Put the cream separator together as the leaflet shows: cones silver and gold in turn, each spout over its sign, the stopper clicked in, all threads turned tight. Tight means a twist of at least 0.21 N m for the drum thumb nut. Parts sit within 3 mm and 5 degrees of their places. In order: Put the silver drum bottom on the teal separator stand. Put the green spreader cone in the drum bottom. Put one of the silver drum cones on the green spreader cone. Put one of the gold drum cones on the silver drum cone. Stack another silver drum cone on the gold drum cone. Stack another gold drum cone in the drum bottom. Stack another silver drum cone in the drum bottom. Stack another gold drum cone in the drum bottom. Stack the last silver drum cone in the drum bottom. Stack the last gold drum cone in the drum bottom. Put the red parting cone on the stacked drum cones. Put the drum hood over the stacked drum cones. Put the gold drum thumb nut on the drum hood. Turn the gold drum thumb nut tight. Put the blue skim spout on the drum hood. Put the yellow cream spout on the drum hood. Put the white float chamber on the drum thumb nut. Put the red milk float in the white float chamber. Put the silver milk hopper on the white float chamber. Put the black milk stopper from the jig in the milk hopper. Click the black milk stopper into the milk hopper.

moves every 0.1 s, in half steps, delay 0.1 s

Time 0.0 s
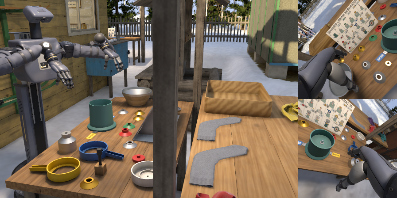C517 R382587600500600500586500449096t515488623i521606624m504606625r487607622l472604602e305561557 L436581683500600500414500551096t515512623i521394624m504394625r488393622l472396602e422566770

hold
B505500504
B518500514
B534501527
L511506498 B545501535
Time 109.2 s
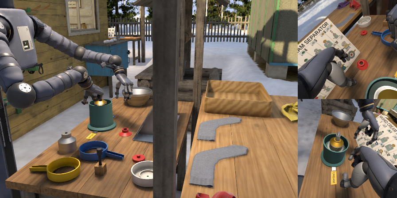C517 R423607569478595520565499576027t516518607i517575608m507544575r490540566l479539559e381563467 L462609598488598487430501571060t515495624i524421625m506418625r490460566l478461560e391557670

R487532399 L513578436511524488500t500494500i500505499m500504499r500499499l501500498
R488532402 L511586452510522490500t500495500i500501500m500502500r500499500l501500500
R488532402 L505590467508520488500t500495500i500499500
R489532403 L502580480507518490500t500498500i500499500m500501500r500500501
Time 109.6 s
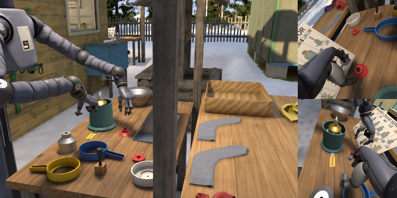C517 R420614547477595520565499576027t516518607i517575608m507544575r490540566l479539559e370554452 L465627585495600496444500583050t515487624i524423625m506421625r490459565l479461559e396562655

R489530407 L501562491506514492500t500498500i500499500
R489528420 L501538498503510492500
R490520440 L499518502
R494514462 L499504502500500500500
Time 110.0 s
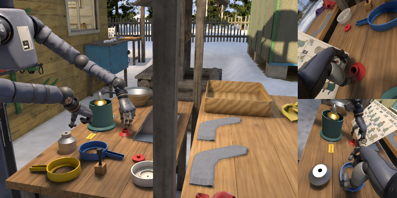C517 R418620528477595520565499576027t516518607i517575608m507544575r490540566l479539559e362546445 L465638584500600500452500588048t515485624i524422625m506422625r490460566l479461560e395565650

R499506484
hold
hold
hold
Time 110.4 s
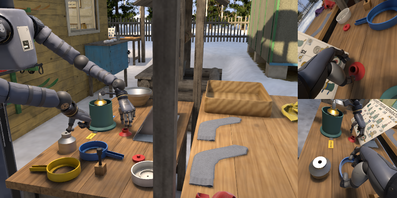C517 R417621525477595520565500576027t516518607i517575608m507544575r490540566l479539559e362546444 L465639584500600500451500587048t515485624i524422625m506422625r490460566l479461560e395565650

hold
R499500502
R498500503
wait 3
L500516500
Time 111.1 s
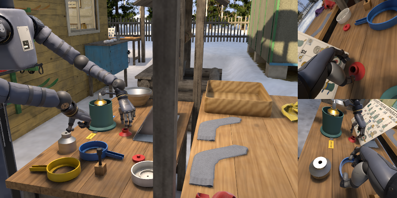C517 R417621526477595520565500576027t516518607i517575608m507544575r490540566l479539559e362546445 L465638584500600500451500587048t515485624i524422625m506422625r490460566l479461560e395565650

L503534499
L501538498
L500530500
L499518502
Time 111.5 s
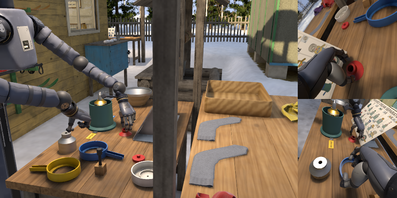C517 R417621526477595520565500576027t516518607i517575608m507544575r490540566l479539559e362546445 L465645583499600500451500587048t515485624i524422625m506422625r490460566l479461560e395567645

L499506502
hold
Lt500496500i500504500m500504500
Lt500495500i500505500
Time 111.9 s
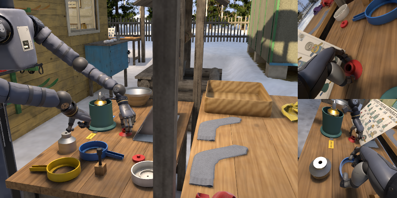C517 R417621526477595520565500576027t516518607i517575608m507544575r490540566l479539559e362546445 L465646584500600500451500587044t515483624i524424625m506424625r490460566l479461560e395567645

Li500505500m500504500
Lt500496500i500505500m500504500
Lt500496500i500505500m500504500
Lt500496500i500505500m500504500
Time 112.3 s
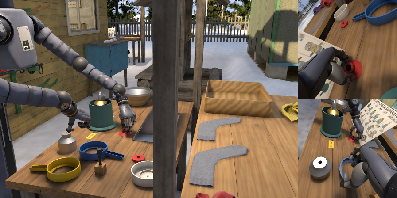C517 R417621526477595520565500576027t516518607i517575608m507544575r490540566l479539559e362546445 L465646584500600500451500587033t516478625i524430625m506429625r490460566l479461560e395567645

Lt499496500i500505500m500504500
Lt499500500i499500500m500504500
Li500499500m500504501
Lt500497499i500502499m500499500
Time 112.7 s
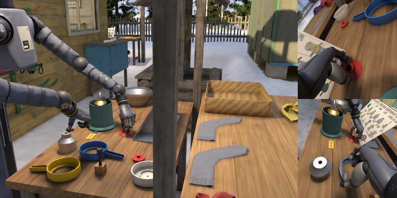C517 R417621526477595520565500576027t516518607i517575608m507544575r490540566l479539559e362546445 L465646584500600500451500587032t515479625i524431625m506433626r490460566l479461560e395567645

Lt501491498i500505499m500501499r500500499l500500499
Lt501487498i499506499m500503498r500500497l500500497
Li499506499
Lm500504499r500500497l501500497
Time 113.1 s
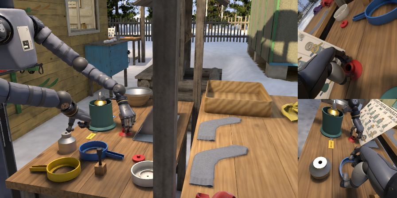C517 R417621526477595520565500576027t516518607i517575608m507544575r490540566l479539559e362546445 L465646584500600500451500587029t515476624i524431625m506432625r490460564l479461557e395567645

Li499507499m500505499r500500497l501499497
hold
Lr500500497l500500498
Rt500501500 Lt501489497r500499497l500500498
